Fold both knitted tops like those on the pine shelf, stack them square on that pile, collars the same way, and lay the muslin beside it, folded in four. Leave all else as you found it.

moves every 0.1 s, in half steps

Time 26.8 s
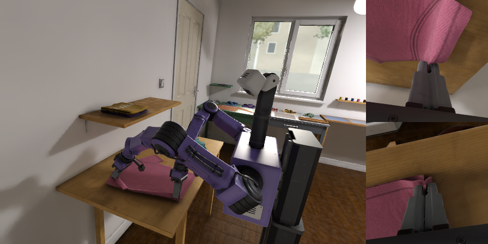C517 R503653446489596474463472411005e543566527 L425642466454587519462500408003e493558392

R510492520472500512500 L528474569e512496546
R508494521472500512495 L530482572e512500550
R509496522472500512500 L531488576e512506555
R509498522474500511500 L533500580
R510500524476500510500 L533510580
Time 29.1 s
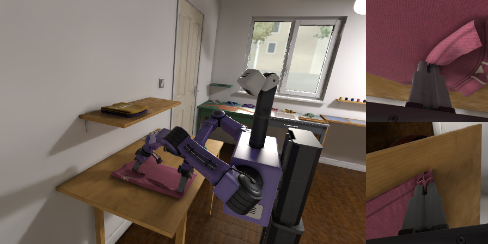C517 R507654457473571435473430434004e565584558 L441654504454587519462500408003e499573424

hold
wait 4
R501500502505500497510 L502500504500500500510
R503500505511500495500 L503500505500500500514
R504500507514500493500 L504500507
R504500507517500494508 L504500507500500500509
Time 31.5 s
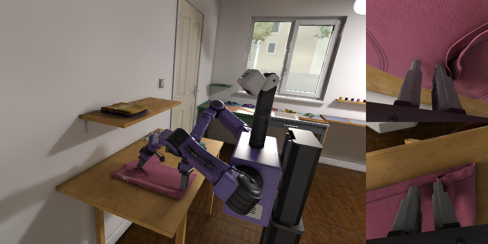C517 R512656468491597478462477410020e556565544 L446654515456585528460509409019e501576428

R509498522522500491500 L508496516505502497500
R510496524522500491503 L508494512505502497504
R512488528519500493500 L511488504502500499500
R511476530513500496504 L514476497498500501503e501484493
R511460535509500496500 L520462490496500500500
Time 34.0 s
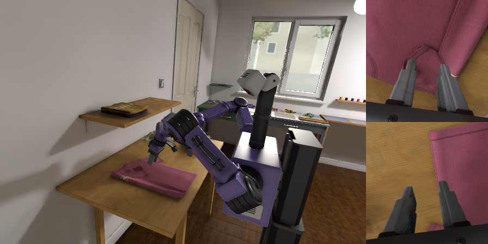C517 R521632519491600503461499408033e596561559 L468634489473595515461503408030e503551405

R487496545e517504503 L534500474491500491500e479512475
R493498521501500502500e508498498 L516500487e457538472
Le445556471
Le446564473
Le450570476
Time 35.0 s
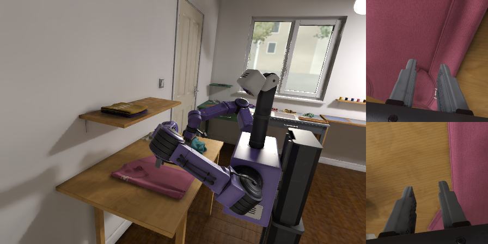C517 R516632529487599505462500408033e598562560 L478634483481598508461500408030e491563396

R426508553508500521500 L594508496494500483500e509488513
R410510556509500522500 L602512503494500483500e510494524
R401514556509500522500 L606514514494500483500e512496537
R398516555511500521500 L603516522492500484500e514500547
R400518550509500522500 L595518529492500484500e515504553
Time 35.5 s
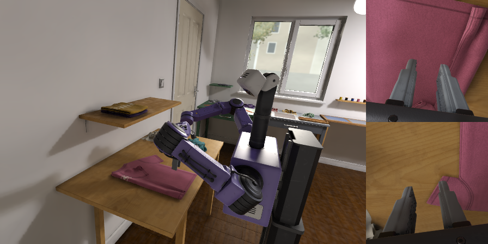C517 R495635543471595512462500408033e589563560 L502637484494600503462500408030e493561402

R402522545508500521500 L583524537496500487500e515512557
R401530538506500517500 L575530547497500490500e520516566
R403540533505500515500 L570540559e526522574
R403550529504500513500 L566550570e530532583
R413558523504500513500 L560556571e529544580
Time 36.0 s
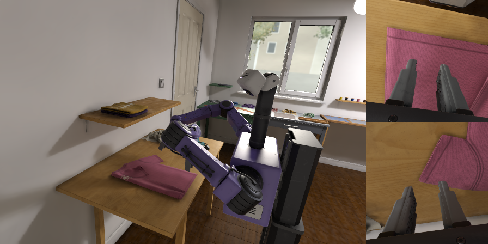C517 R473642552460590517461500408033e574568557 L520644495500600499462499408030e499565418

R429556515504500512500 L548554561e524546566
R451550509505500511500 L532548542e516540546
R475540504 L515538521
R491532500 L504532507
R499526498 L500526500
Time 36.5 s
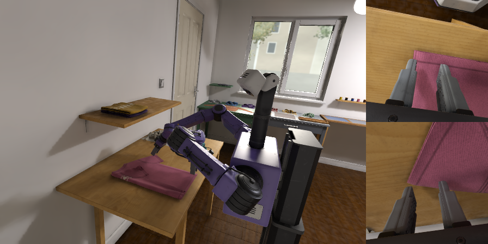C517 R462653554455587519461500408033e564574555 L527655504500600499462499408030e503573429

R499522498 L500524500
R500520500 L500520500
R500516500 L500514500
hold
hold
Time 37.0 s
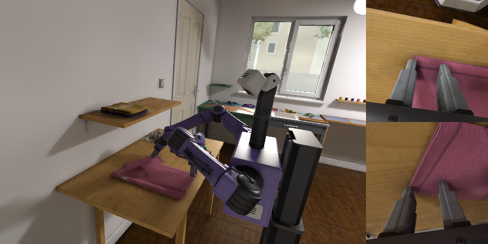C517 R462657554454587520461500408033e563576555 L527659504500600500462500408030e503575429

hold
R498504496500500500497 L498504496500500500496
R496504493498500501492 L496504493500500500492
R496504491 L496504491
R496504491499498498495 L494504492500500500496
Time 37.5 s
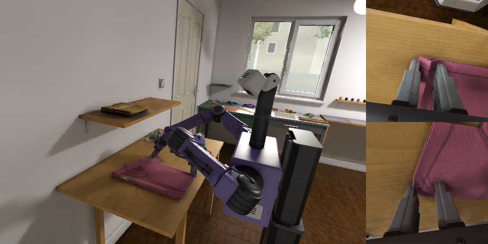C517 R462657553453586519461500408020e563576555 L527659503500600500462500408018e502574429

R496504491 L495504494
R496504491500500500495 L496504493500500500496
R496504493 L496504493
R499504494500500500495 L497504495500500500497
R497504495 L497504495
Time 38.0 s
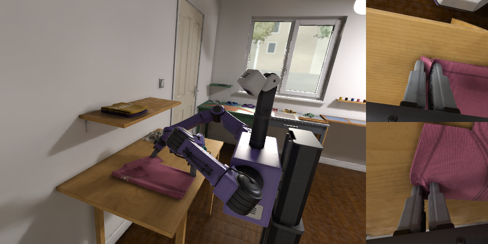C517 R461657552454586520462500408011e562575554 L526659502500600500462500408011e501574428

L498504496500500500497
R498504496
L497504499500500500504
R499504498499500498497 L497504499500500500495
hold
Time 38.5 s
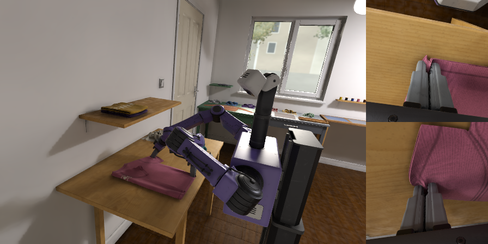C517 R461657551454587519462500408006e562575554 L526659502500600500462500408006e501574427

L499504498
hold
R499504498498500501495
hold
hold
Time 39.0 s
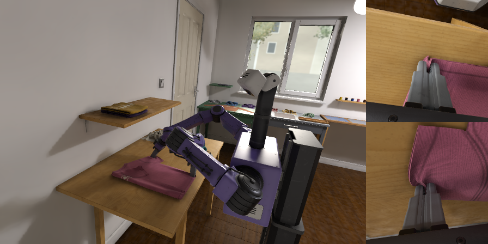C517 R461657551454587519462500408003e562575554 L526659501500600500462500408004e501574427

R500504500
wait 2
R497488495 L498496496507500496500e485504483
R496470487 L497488495514500493500e475500468
R491454478 L496480491519500493500e467500456
R487450470 L495476489521500492500e470494453
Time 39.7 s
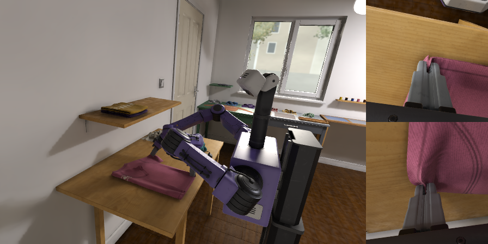C517 R460652549454587519462500408003e562573553 L525656501503600509462509408004e498573422

R486450462 L496476488522500491500e469494446
R483450457 L496478487524500490500e468496440
R478452446 L494482483525500487500e465504435
R473456437 L491484478525500487500e465510430
R471464429 L490486476526500489500e466516428
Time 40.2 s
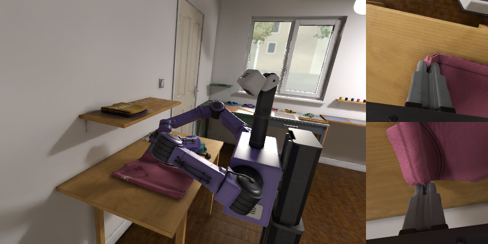C517 R456642539454587519462500408003e559568548 L524652497511596526463528411004e490573409

R471474425 L490488476526500489500
R467482420 L492492475528500488500
R466488419 L491496473528500488500
R465500412 L488500472526500489500
R464510411 L488504472524500490500
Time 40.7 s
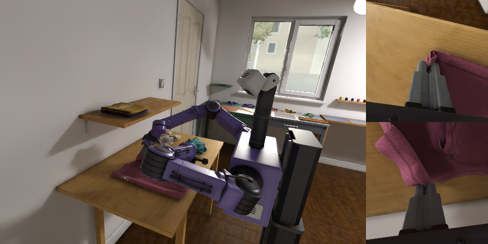C517 R447638519454587519461500408003e549566538 L522650491519586547467551420004e484578391

R466524414 L489506474524500490500
R468530422 L490508476522500491500e490544431
R473532433 L491508478518500491500
R477532445 L493508481514500493500
R481532453 L495510485513500494500
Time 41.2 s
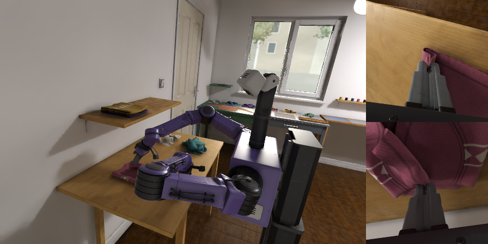C517 R441645502454587519462500408003e540571526 L519652486525577559471564429004e482587377

R485536461 L494510487512500496500
R488536468 L496512491512500496500
R490536476 L496510493512500496500
R495524485
L501502497504500498500
